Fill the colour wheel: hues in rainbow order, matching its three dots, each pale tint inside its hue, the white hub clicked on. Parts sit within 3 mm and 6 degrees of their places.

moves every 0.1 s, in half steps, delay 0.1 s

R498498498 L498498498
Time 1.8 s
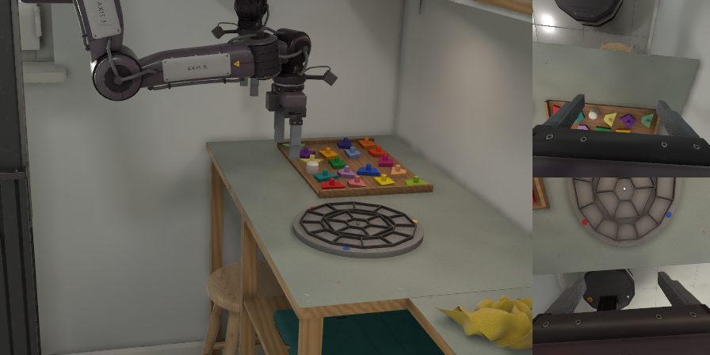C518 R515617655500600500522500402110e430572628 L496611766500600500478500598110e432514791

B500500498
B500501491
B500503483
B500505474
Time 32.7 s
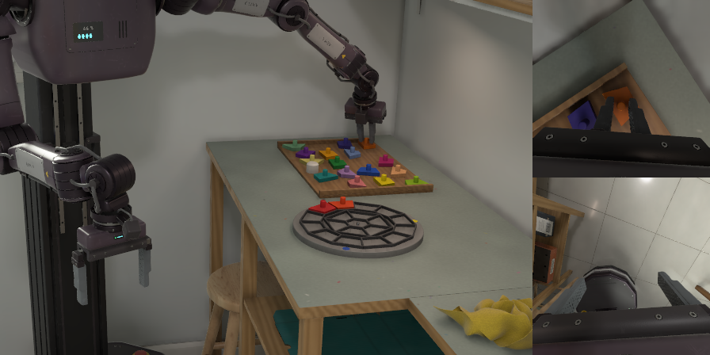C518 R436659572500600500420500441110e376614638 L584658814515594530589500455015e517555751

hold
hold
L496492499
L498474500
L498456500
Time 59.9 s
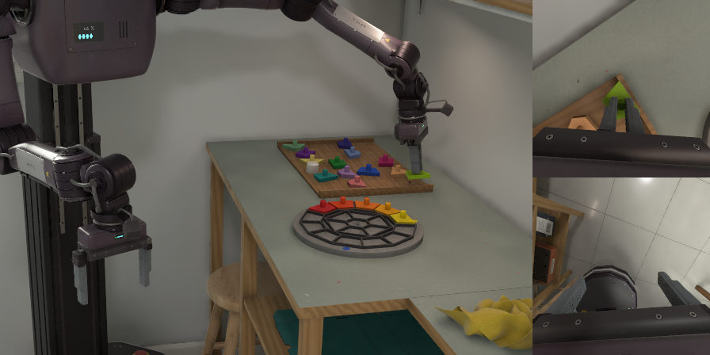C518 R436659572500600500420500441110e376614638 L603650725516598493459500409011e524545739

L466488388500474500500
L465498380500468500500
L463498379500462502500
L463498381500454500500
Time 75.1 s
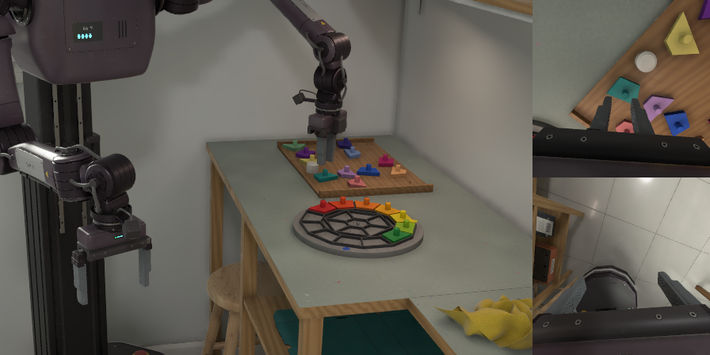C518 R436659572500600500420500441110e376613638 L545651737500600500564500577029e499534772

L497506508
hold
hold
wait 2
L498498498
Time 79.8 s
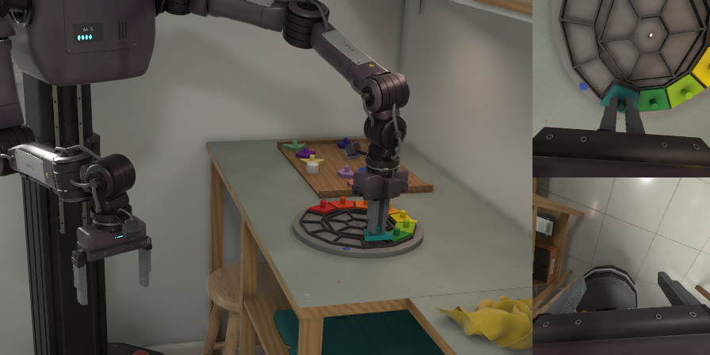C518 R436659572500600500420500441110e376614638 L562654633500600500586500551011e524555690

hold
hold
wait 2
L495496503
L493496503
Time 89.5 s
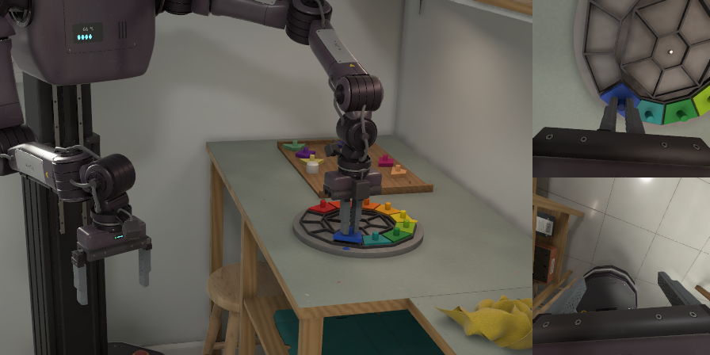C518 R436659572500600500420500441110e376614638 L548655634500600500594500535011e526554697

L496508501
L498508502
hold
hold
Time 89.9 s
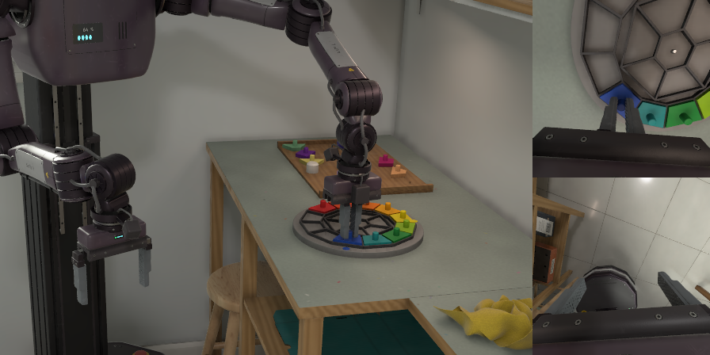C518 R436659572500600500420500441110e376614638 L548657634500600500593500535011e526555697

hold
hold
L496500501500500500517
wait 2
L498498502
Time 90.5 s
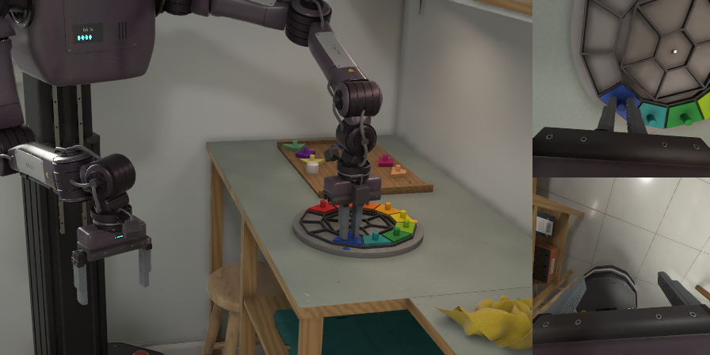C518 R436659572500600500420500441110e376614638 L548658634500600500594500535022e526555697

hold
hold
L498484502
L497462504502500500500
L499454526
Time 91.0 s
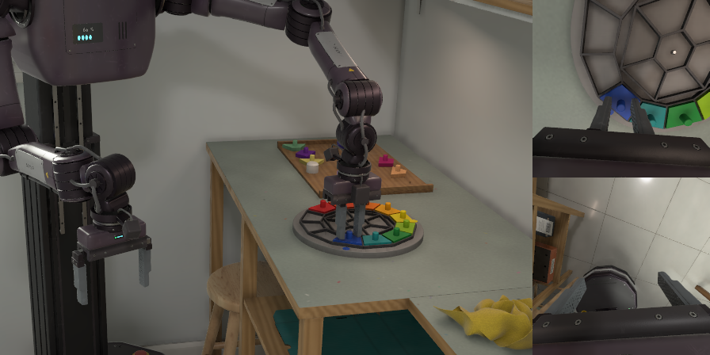C518 R436659572500600500420500441110e376614638 L548656634500600500594500535028e526554697

L503464560504500501500
L508478591506500501500
L510490610508500503500
L510498620508500503500
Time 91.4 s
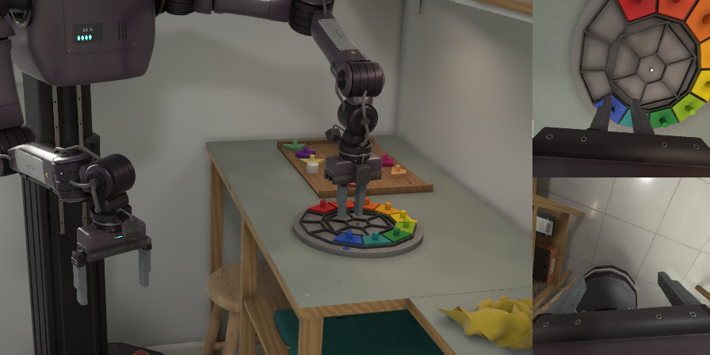C518 R436659572500600500420500441110e376614638 L550649646499600503594500535028e528550708

L510500622508500503500
L508498620508500503500e490484573
L508496620508500503500
L511496618508500503500
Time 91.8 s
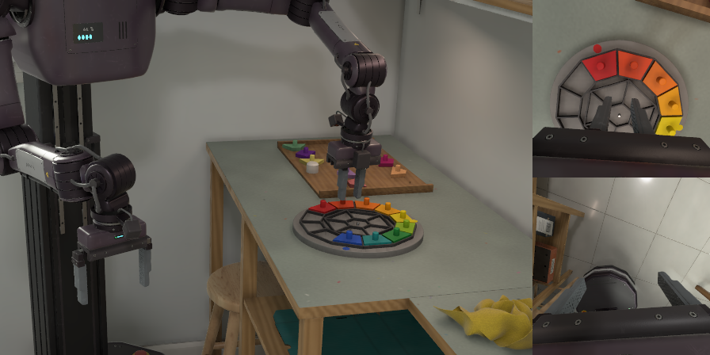C518 R436659572500600500420500441110e376614638 L553649673497600508593500535028e527547727

L510500620509500504500
L510498620510500502500
L512498622508500501500
L510498622508500503500
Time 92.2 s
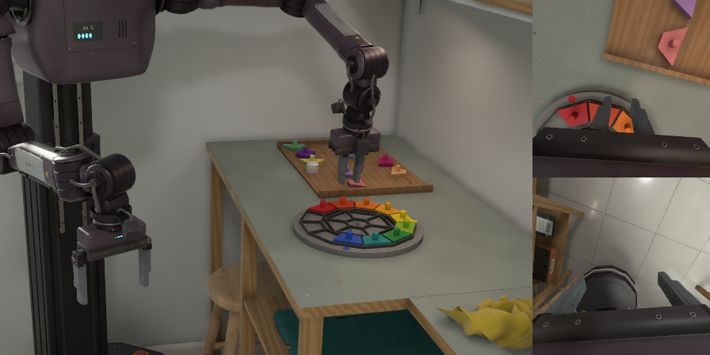C518 R436659572500600500420500441110e376613638 L556649699495599515594500535028e523544743

L510498620508500503500
L511498618508500501500
L510498620508500501500
L512496620508500503500
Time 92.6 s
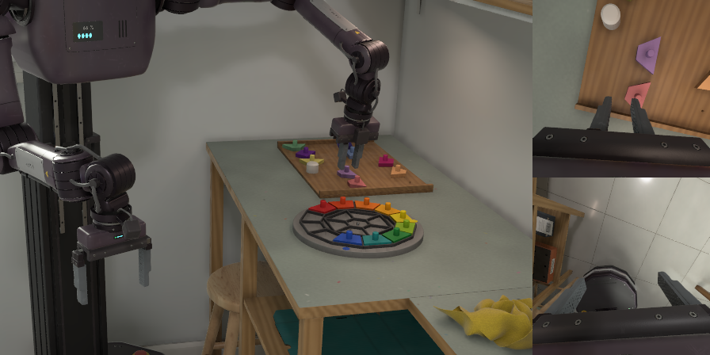C518 R436659572500600500420500441110e376613638 L559649726492598520594500535028e517542754

L512496620508500503500
L510498620508500501500
L510498620508500501500e490500512
L510498620508500501500e497506506
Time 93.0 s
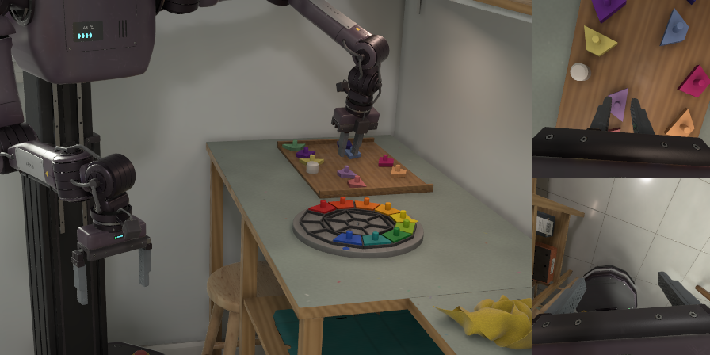C518 R436659572500600500420500441110e376613638 L562649753490596525594501535028e513540760

L511496618508500501500e502506500
L511496618
L511498618504500501500
L510498610
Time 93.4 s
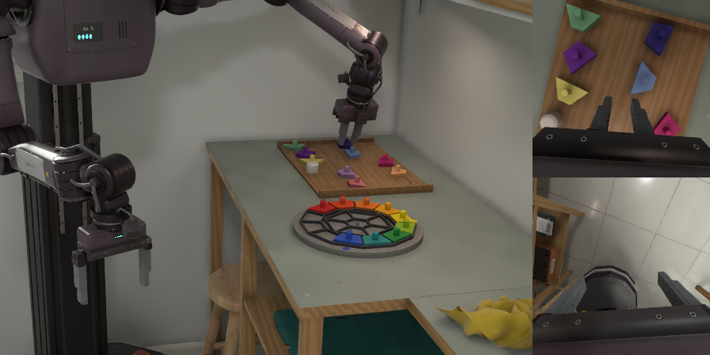C518 R436659572500600500420500441110e376614638 L565649780488595530594501535028e512540761

L511498596502500498500
L507498583
L506502568
L505508552
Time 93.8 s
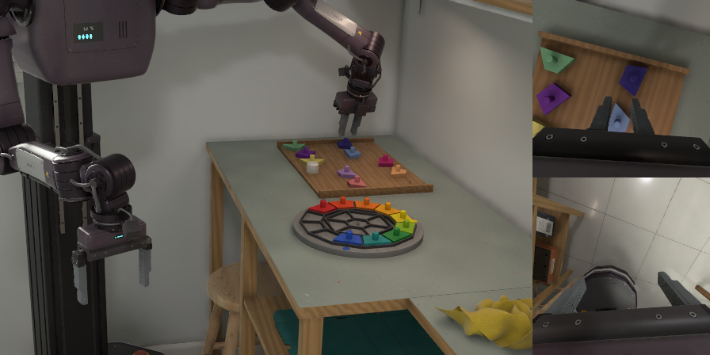C518 R436659572500600500420500441110e376614638 L567649802488594531593500536028e515544756

L502514533
L499514518
hold
hold
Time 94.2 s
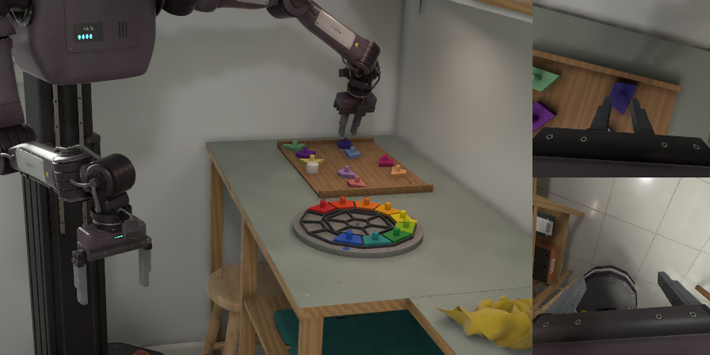C518 R436659572500600500420500441110e376614638 L569652811488594531594500535028e517549752

hold
hold
hold
L496498497
hold
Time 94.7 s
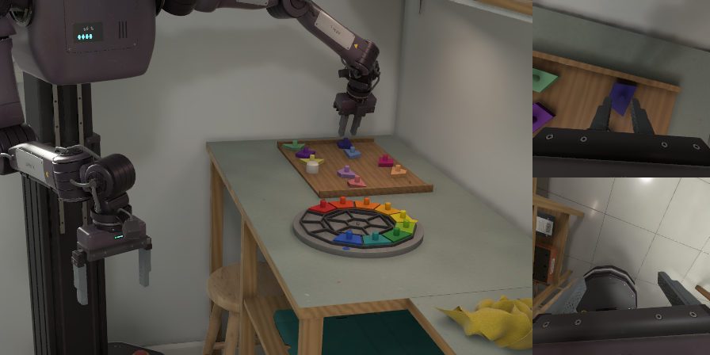C518 R436659572500600500420500441110e376614638 L569652811488594532594500535028e517549752

hold
hold
L495510503
L495522507
L494524509502500500500
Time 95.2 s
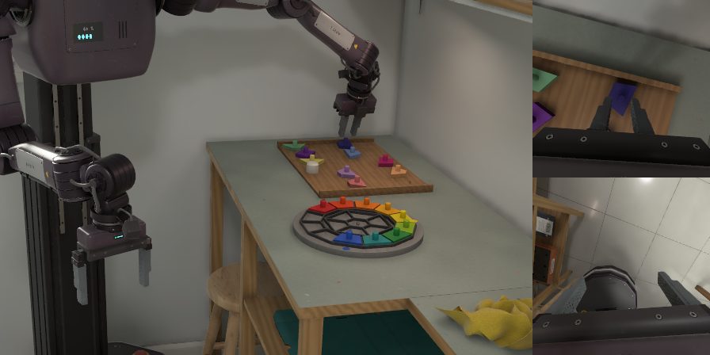C518 R436659572500600500420500441110e376614638 L569653811488594531593500536028e517550752

L495516507
L495510503
L495504503500500500472
hold
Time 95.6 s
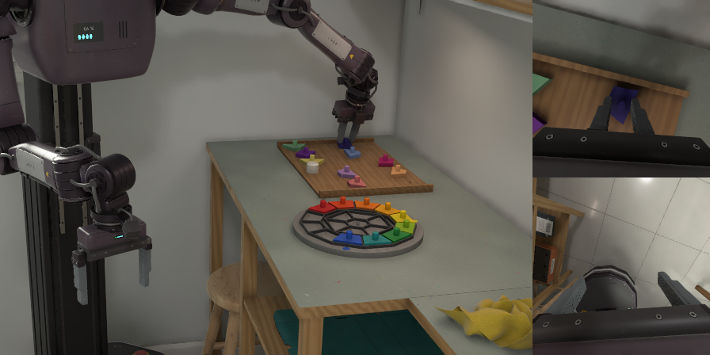C518 R436659572500600500420500441110e376614638 L568658813488594532593500536028e517554751

L496498499
hold
hold
hold
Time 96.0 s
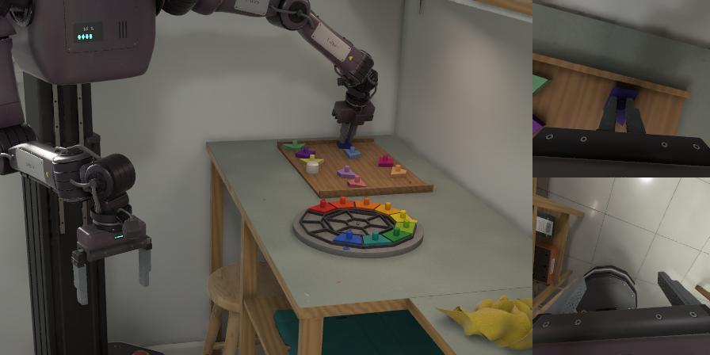C518 R436659572500600500420500441110e376614638 L568658813487594532593500536012e517555750

L496492499
L498472500
L497452495500500498500
L490446468
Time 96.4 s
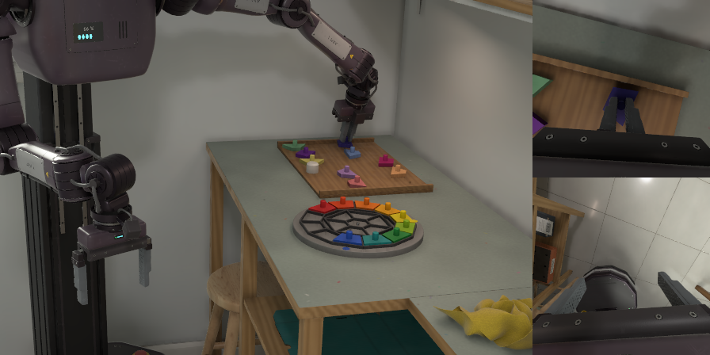C518 R436659572500600500420500441110e376614638 L568656813487594532594500535011e517553751

L481452436498504500500
Re500498498 L475470406500510502500e472448542
L474488387500514502500
L476494380500524502500
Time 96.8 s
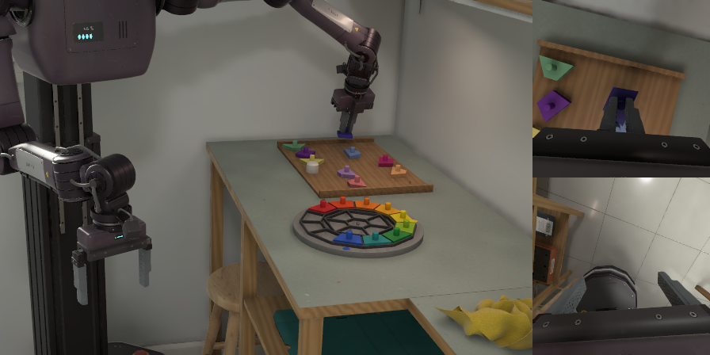C518 R436659572500600500420500441110e376614638 L566647800490594532595499532011e512540760

L480496376500534500500
L480498380500544500500
L478500380498552500500
L476500380498554500500
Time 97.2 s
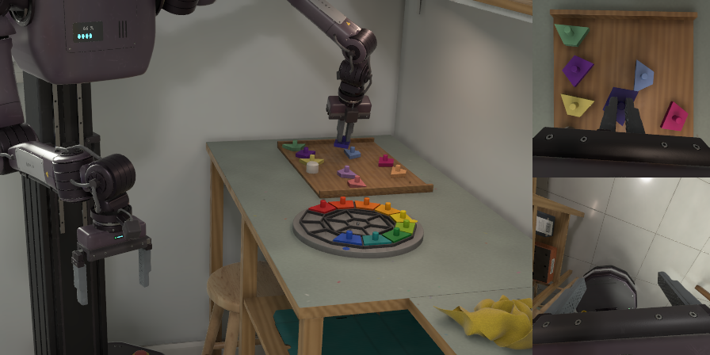C518 R436659572500600500420500441110e376613637 L561646773498594535600500507011e507534765

L478498380500554500500
L478498380500556500500
L478500380500556500500
L478500380500556502500
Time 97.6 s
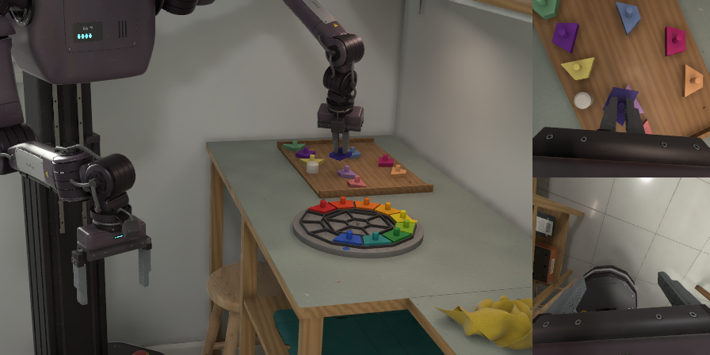C518 R436659572500600500420500441110e376613638 L556646746512594532594500465011e508533765

L477500382500556502500
L477498382500556500500
L478498380498556500500
L478498380498554500500
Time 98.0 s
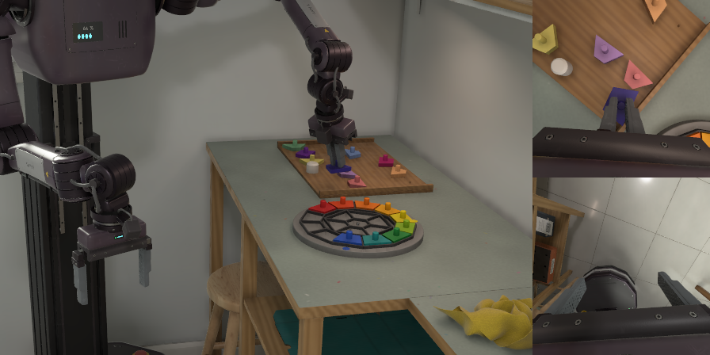C518 R436659572500600500420500441110e376614638 L552647719524594524570501428011e513538759

L478498378500554500500
L476498378500556500500
L475498381498556500500
L478498380498556500500e525526440
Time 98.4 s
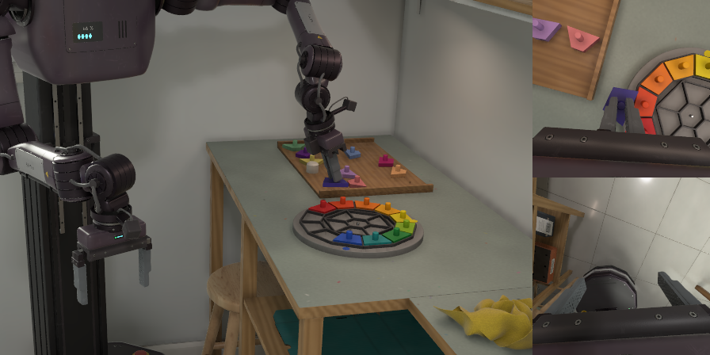C518 R436659572500600500420500441110e376614638 L547647692532594512533501406011e519546749

L478498380500556500500e527524434
L478498380498554498500e521524431
L476500386498552500500
L479498396500550500500
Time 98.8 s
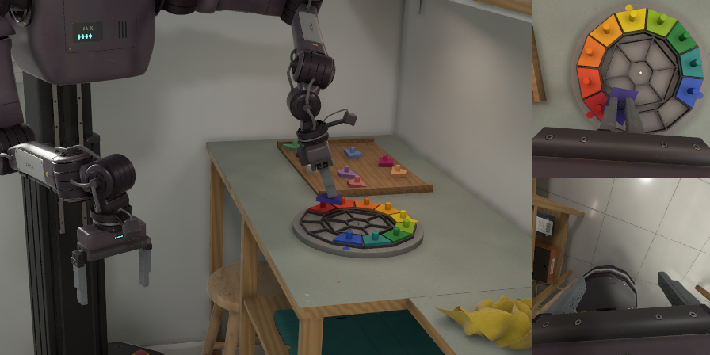C518 R436659572500600500420500441110e376614638 L542647665534594497491500400011e525551735

L480500409500544500500
L483510428498532500500
L487520447498524500500
L493528474
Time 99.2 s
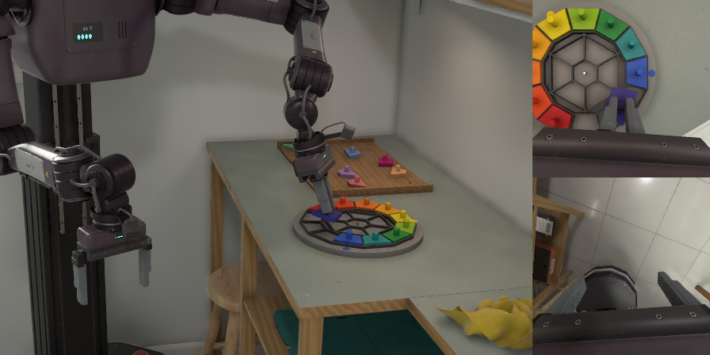C518 R436659572500600500420500441110e376614638 L538648644531594486459500409011e527555723

L495526493
L498514502
L498502502
hold
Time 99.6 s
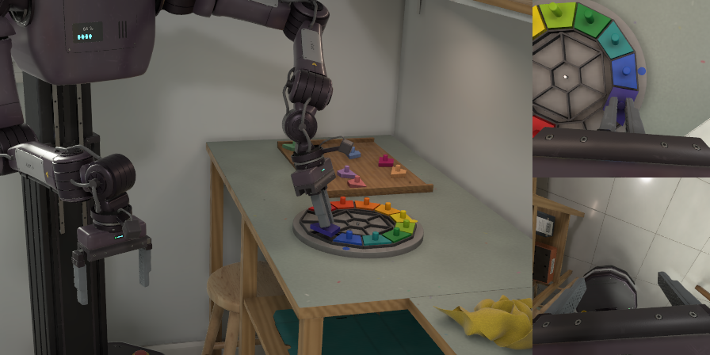C518 R436659572500600500420500441110e376614638 L538653640530594484454500411011e526558720

L498498502500502500500
hold
hold
hold
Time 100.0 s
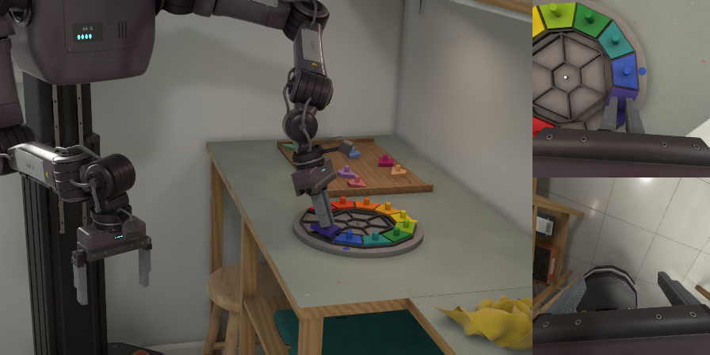C518 R436659572500600500420500441110e376614638 L538653641530594484453500412011e526558720

hold
hold
L498498502
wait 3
L498502500
L498508500
L496510499
L498510502
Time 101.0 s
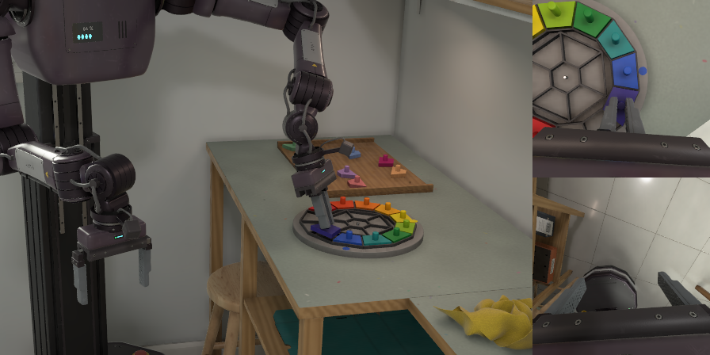C518 R436659572500600500420500441110e376614638 L538655641530594484453500412011e526558720

L498508502
L498506502
hold
hold
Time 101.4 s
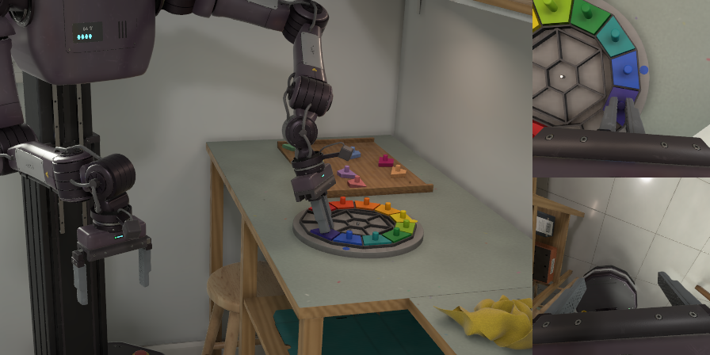C518 R436659572500600500420500441110e376614638 L538657641530594484453500412011e526559720

L498500502500498500517
hold
hold
hold
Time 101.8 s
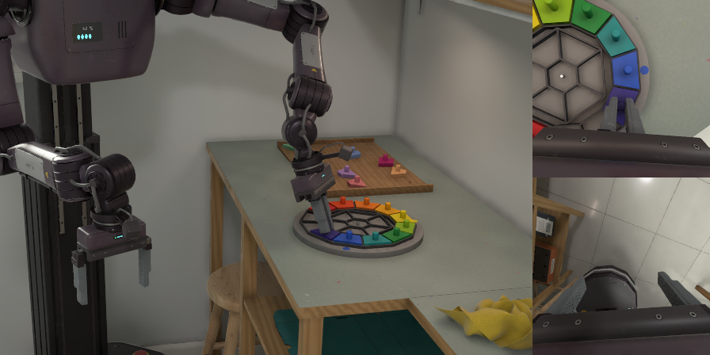C518 R436659572500600500420500441110e376614638 L538657641530594484454500411011e526559720

hold
hold
L498494500
L497474504500496500500
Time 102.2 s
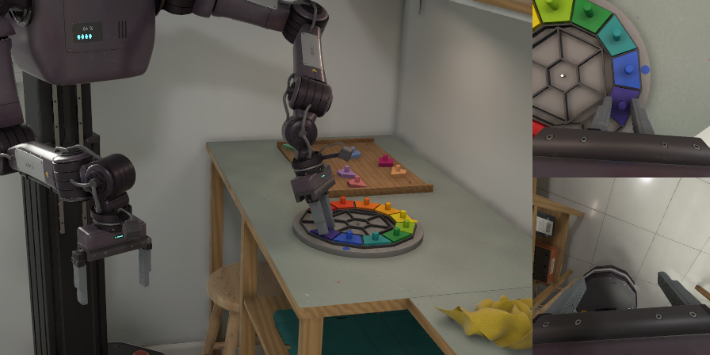C518 R436659572500600500420500441110e376614638 L538657641530594484454500411028e526559720

L497454514500490500500
L497458548502478500500
L497474583502464502500
L498488609501454504500
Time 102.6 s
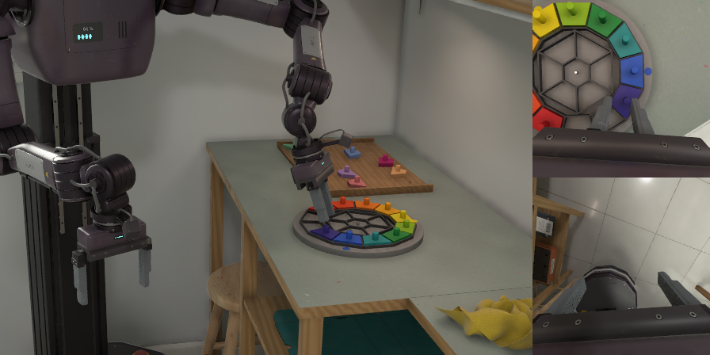C518 R436659572500600500420500441110e376614638 L538650646531594487462500407028e526556724

L498496622501450504500
L497498628501450504500
L497500628501448504500
L497500626501448504500
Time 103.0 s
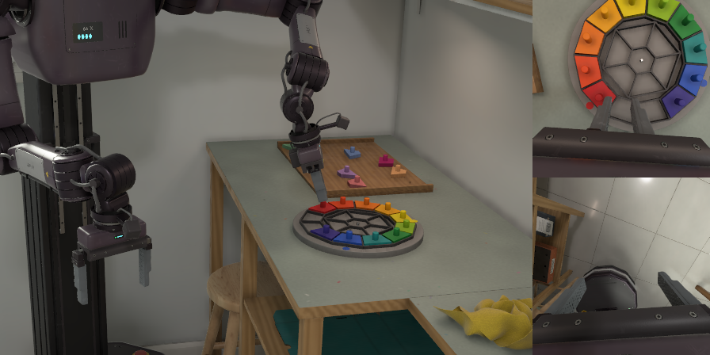C518 R436659572500600500420500441110e376614638 L538649672531595499498500400028e523551740

L495498625499448504500
L495498627499448504500
L497498626499450504500
L497498626497450504500e453452558
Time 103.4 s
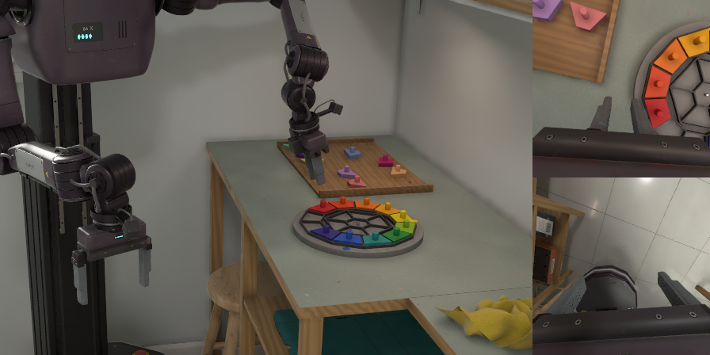C518 R436659572500600500420500441110e376614638 L537649700525596510538500408028e516541756

L497498626497448504500e449460554
L495498625497448504500e451460544
L495498625497450504500e453460536
L497498628497448504500
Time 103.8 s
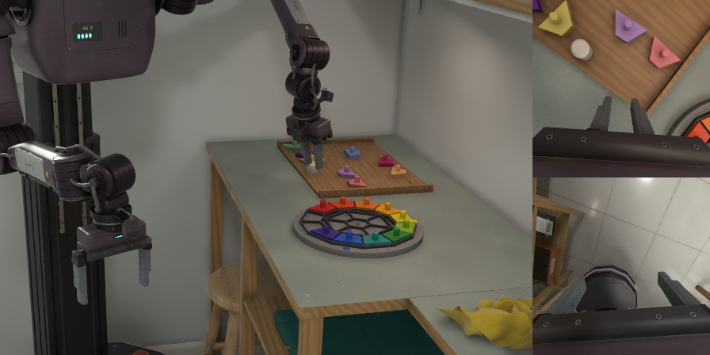C518 R436659572500600500420500441110e376613638 L537649728517597517572500430028e504531768

L497498626498448502500
L495498623496450501500
L496498621496450501500e466484518
L495498613498454502500e473494515
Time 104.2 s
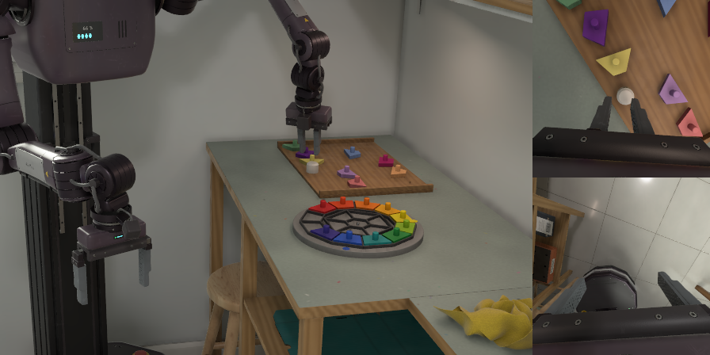C518 R436659572500600500420500441110e376613638 L537649756508598519593500463028e494523774

L496498599498460502500
L497502581498466500500
L498506565498472500500
L498512546498482500500
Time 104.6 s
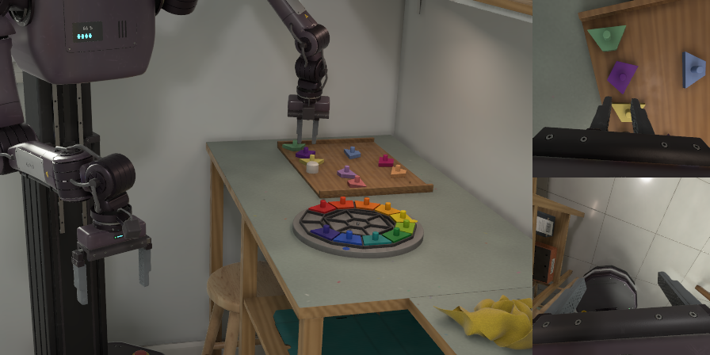C518 R436659572500600500420500441110e376614637 L537649779501598518600500495028e490522776

L497516528500490500500
L497510514
L499502504500498498500
hold
